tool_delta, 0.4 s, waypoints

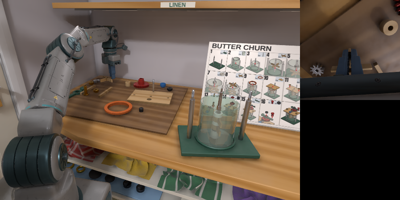R -203 338 1046, 1 100 0, 68 -1 -73, 4. Base. Camera 390, 0 42 91, 100 0 0

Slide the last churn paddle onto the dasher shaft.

R429619486500500482496 B500500500
